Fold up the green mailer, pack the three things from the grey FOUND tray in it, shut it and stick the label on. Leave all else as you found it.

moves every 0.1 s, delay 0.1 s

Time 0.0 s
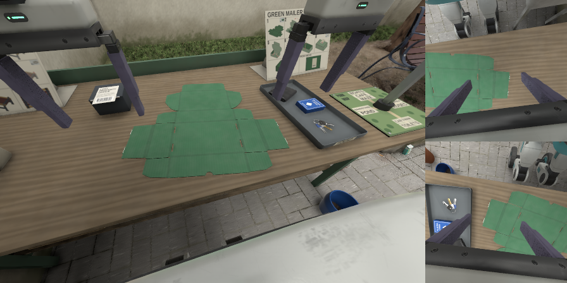C550 R555552329500600500404500473128e608488276 L445551305500600500404500473128e393497252

hold
R500498500 L500498500
R500494500e500494500 L500494500e500494500
R500488500e500487500 L500488500e500488500
R500483500e500482500 L500483500e500482500
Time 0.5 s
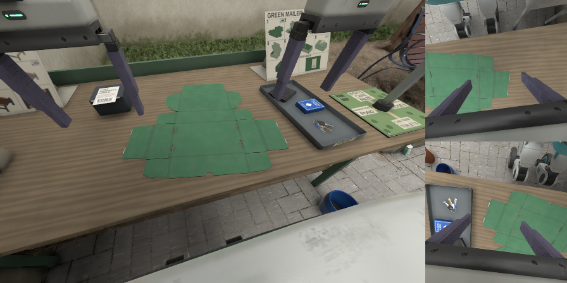C550 R555551329500600500404500473128e608488276 L445551305500600500404500473128e394497252

R500479500e500480500 L500479500e500480500
R500474500e499478500 L500474500e501478500
R500474500e499478499 L500475500e501478500
R500479500e500479500 L500479500e500479500
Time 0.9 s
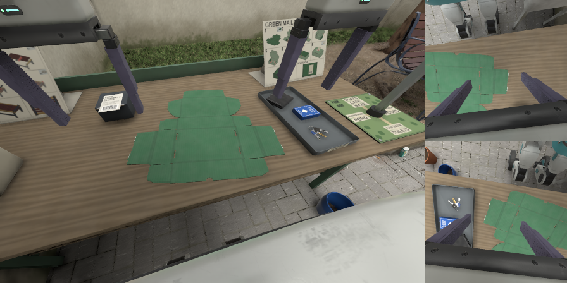C550 R555549329500600500404500473128e608488276 L445549305500600500404500473128e394498252

R500480500e500479500 L500480500e500479500
R500480500e500479500 L500479500e500479500
R500479500e500479500 L500479500e500479500
R500479500e500479500 L500479500e500479500
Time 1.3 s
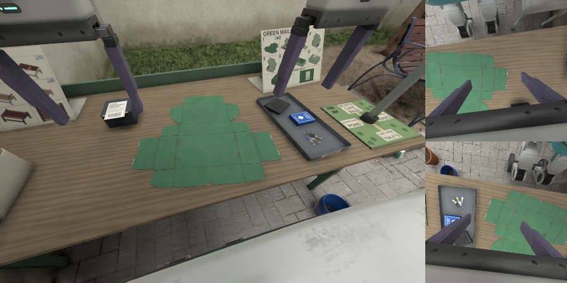C550 R555550329500600500404500473128e608487276 L445550305500600500404500473128e394497252

R500481500e500480500 L500481500e500480500
R500481500e500480500 L500481500e500480500
R500480500e500480500 L500480500e500480500
R500480500e500480500 L500480500e500480500
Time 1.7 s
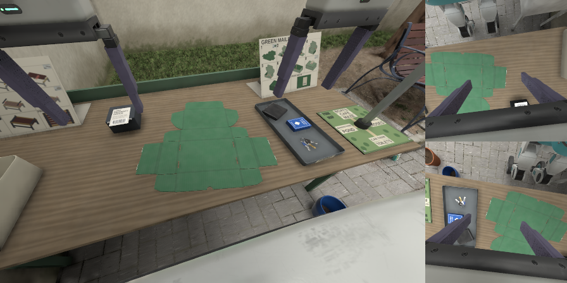C550 R555550329500600500404500473128e608487276 L445550305500600500404500473128e394497252

R500480500e500480500 L500480500e500480500
R500481500e501480500 L500481500e500480500
R500480500e500480500 L500480500e500480500
R500480500e500480500 L500480500e500480500
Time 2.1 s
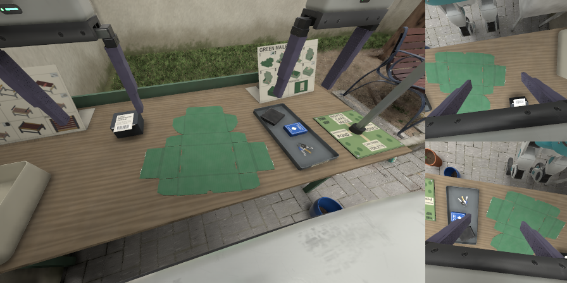C550 R555550329500600500404500473128e608487276 L445550305500600500404500473128e394497252

R500483500e501481500 L500483500e499481500
R500489500e502484501 L500488500e498484500
R500495500e501491501 Le499491500
L500499500
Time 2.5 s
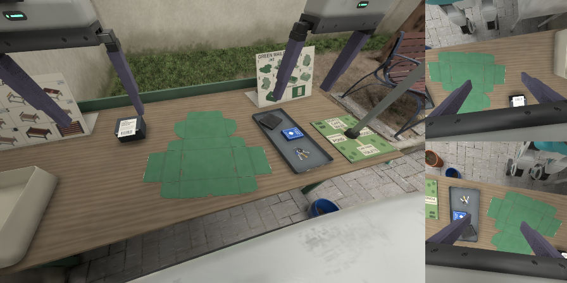C550 R555552329500600500404500473128e608488276 L445552305500600500404500473128e393497252

hold
hold
hold
hold
B506500499
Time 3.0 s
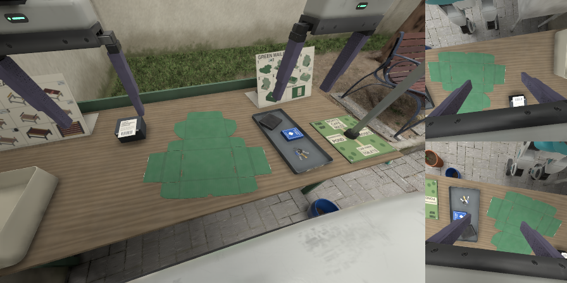C550 R555552329500600500404500473128e608488276 L445552305500600500404500473128e393497252

B518500496
B528500493
B529500493
B518500496
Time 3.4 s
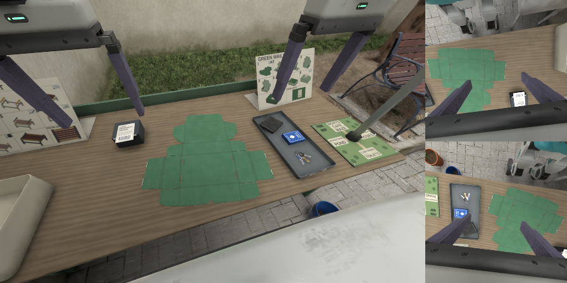C550 R555552329500600500404500473128e608488275 L445552305500600500404500473128e394497252

hold
hold
hold
hold
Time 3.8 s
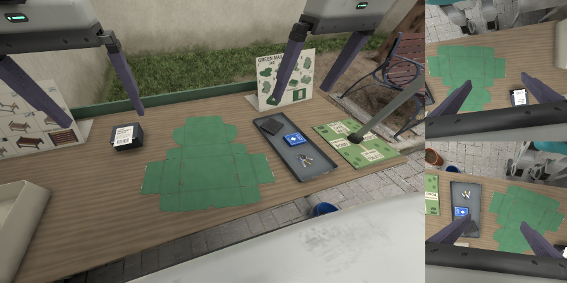C550 R555552329500600500404500473128e608488277 L445551305500600500404500473128e393497253

hold
hold
hold
R501500500
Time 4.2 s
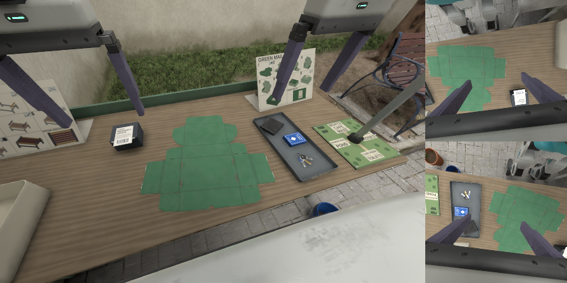C550 R555552329500600500404500473128e608488276 L445551305500600500404500473128e393497252

R503501501500501500500
R507501501501503500500
R512502501501504500500
R516504501501505499500e507501491
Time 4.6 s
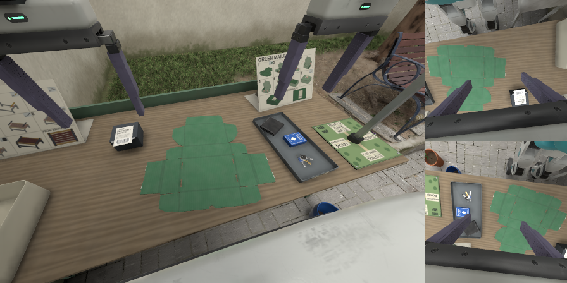C550 R559552330500600501403500478128e610489275 L445551305500600500404500473128e393497252

R520505501501507499500e508501489
R523506500501509500500e511504487
R526508499501510500500e514507486
R528510498501510500500e515508485
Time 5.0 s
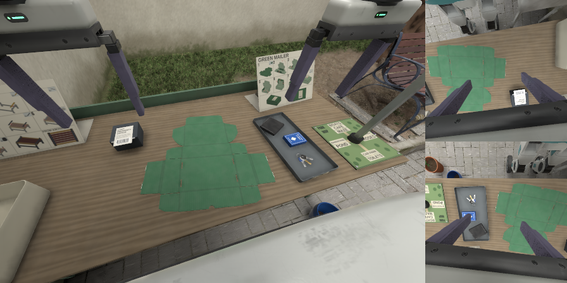C550 R568555330500600503401500489128e615491270 L445551305500600500404500473128e393497252

R529513497501511500500e516510484
R529516495501511500500e516513484
R528520494500511501500e517516484
R526523492500511502500e516518485
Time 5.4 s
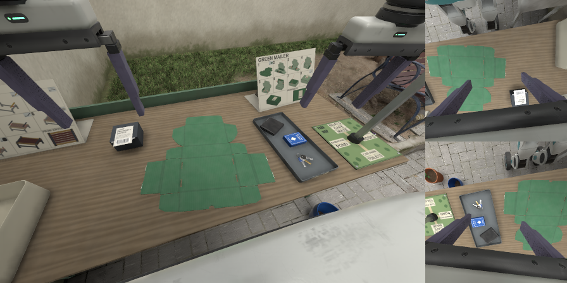C550 R580562328499600504400499506128e622497263 L445552305500600500404500473128e393497252

R523526491499511502500
R518529490499510502500
R512532489498509503500
R506534488498507504500e513527492
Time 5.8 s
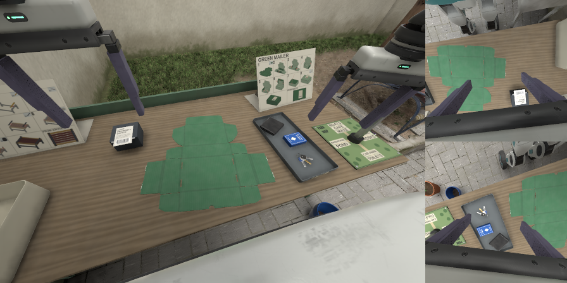C550 R588575324495600503402494521128e629507257 L445551305500600500404500473128e393497252

R499535488497506504500e512530496
R493536489497505504500e510531500
R487536489497503504500e508531502
R480534490498500504500e506531505
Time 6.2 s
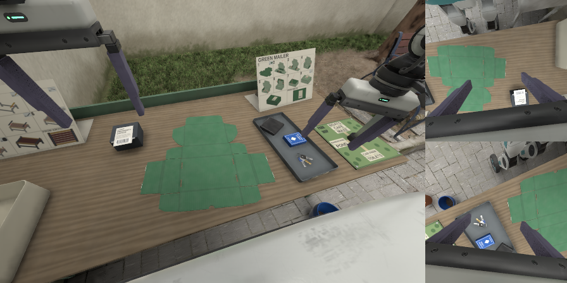C550 R586591319488599499405489529128e634521256 L445551305500600500404500473128e393497252

R475532490498499503500e503529510
R471530490498498503500e501527513
R468527490498496503500e500525515
R467523491499495503500e497522519
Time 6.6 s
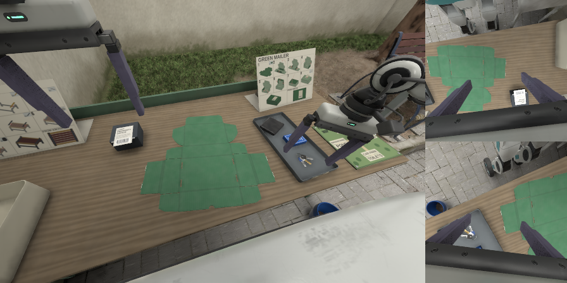C550 R573604314483599496404485526128e635533261 L445551305500600500404500473128e393497252

R467521490499494502500
R467518490500493501500
R469514489501493500500e493514521
R472512489501493500500e492509520
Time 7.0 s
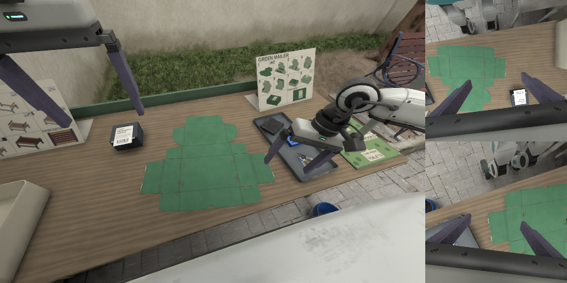C550 R559612310483598494403484516128e632541270 L445552305500600500404500473128e393497252

R475510491502492500500e492503520
R478509491502492499500e492498520
R481507491502493498500e491498519
R485506492502494498500e491498517
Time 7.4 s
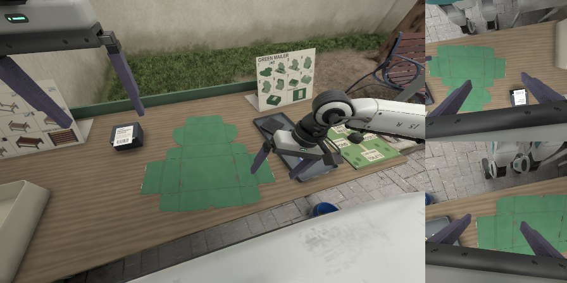C550 R549616306485599495401485504128e627541279 L445551305500600500404500473128e394497252

R488505492502494498500e493496514
R490504493502494498500e493496513
R492503494502495498500e494496511
R495503495502496498500e494497509
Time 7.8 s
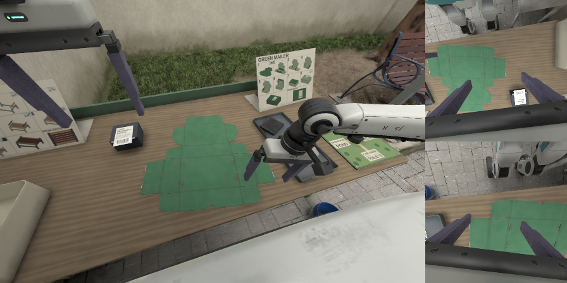C550 R545618303489599497401489495128e624540285 L445551305500600500404500473128e394497252

R497502496502496498500e495495508
R497501497501497499500e496496506
R498501499e497497504
R499501499500499500500
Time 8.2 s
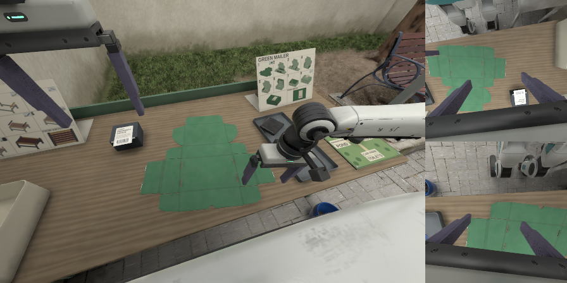C550 R543618302491600499401491491128e622538287 L445551305500600500404500473128e394497252

hold
hold
R500501500500500499497 L501506499500500500497
R500502500500500499487 L501514498500501500487
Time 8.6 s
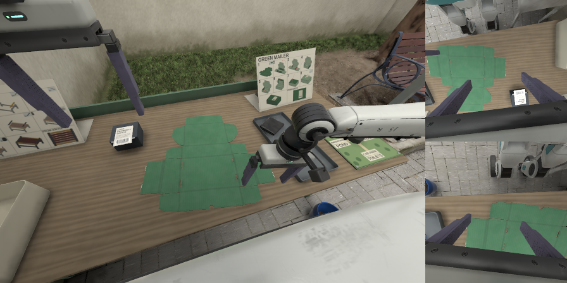C550 R543619301492600499401492490128e622538288 L445553305500600500404500473128e393497252

R500503500500500500500 L501527496500502499500
R500504500500500500474 L503538494500502499474
R500506500 L504548493500503498500e489517501
R500508500500500500475 L505555492500503498487e489519502
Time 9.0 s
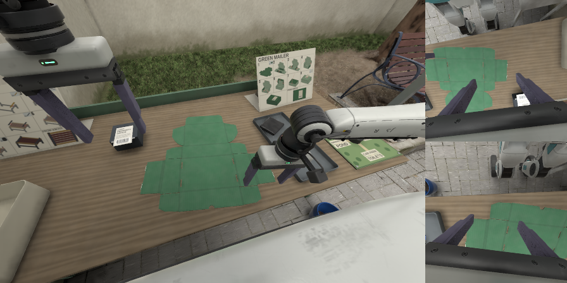C550 R543620301492600499401492490102e621538289 L446568303502600500403501477102e389504253

R500508500 L505559491501503498500e490523504
R500507500500500500486 L505559491501504498486e492524505
R501507500 L505558491501504498500e494525506
R501509500500500500488 L505557491500503498487e496525507
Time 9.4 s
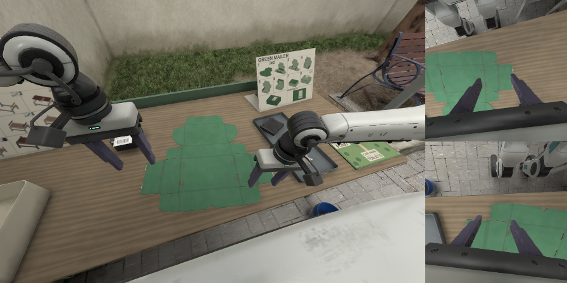C550 R543624301492600499401492490075e621540289 L449594299504600501402504482075e386514255

R500511500 L505556491500503498500e498525508
R500513500500500500488 L505555492501503498489
R500515500 L504554492501503498500
R500517501501500500492 L504551492501503498492
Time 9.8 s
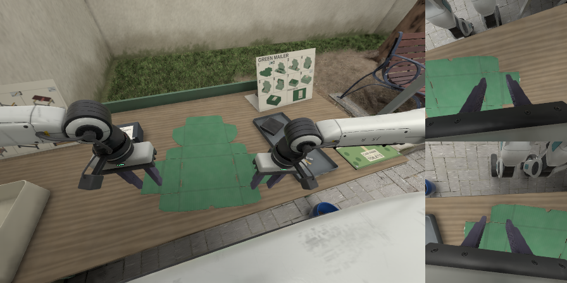C550 R543630301492600499401492490050e620541290 L451619295507600501401507486051e385526259

R500517500 L504544494501503499500
R500514499500500500497 L503536495500502499497
R500510500 L502525496500501499500e504510505
R500506501 L501515498e501505502
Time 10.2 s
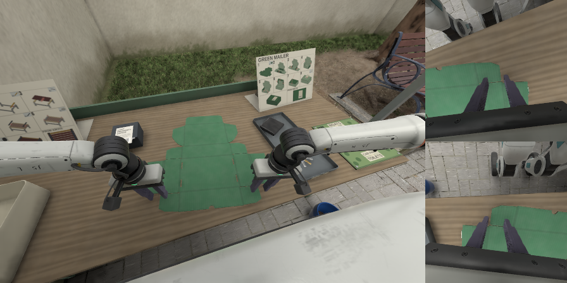C550 R543636301492600499401492490039e619544291 L452635293509600500401509490040e387534261

R500503500 L500506500501501500500
L500502500
L500500499500500500500
hold
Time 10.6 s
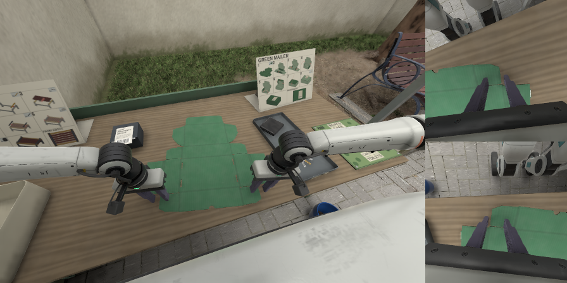C550 R543637301492600499401492490039e619544291 L452637292509600501401509490040e387536262

hold
hold
R500504500 L501504501
R499509500 L501509501
R499515499 L502515500
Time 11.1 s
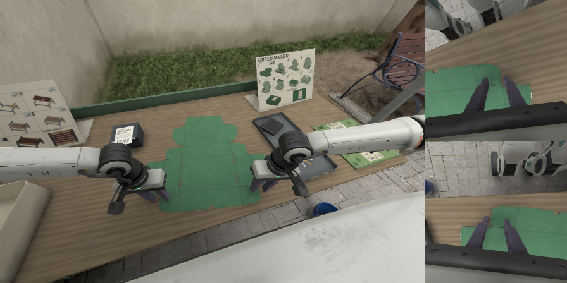C550 R543639301492600499401492490039e618545292 L452639293509600501401509490040e387537262

R499518499 L504518500
R495512499 L506513500
R492503499 L508504501
R492496500500500503500 L507496501500500497500
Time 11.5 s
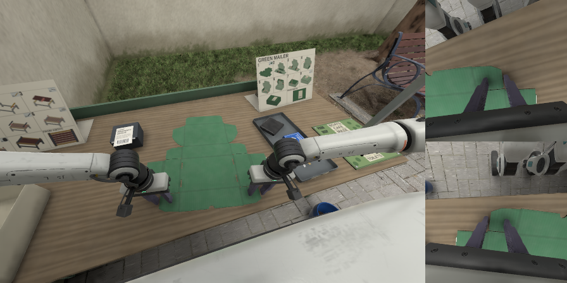C550 R541644301492600499401492490040e616547294 L454644293508600501401508490041e389540265

R496491501500500506500 L505490501501500493500
R495484500500500511500 L506484501502500490500
R493480499499500513500 L508480500502500487500
R489476499498500515500 L511476500501501485500
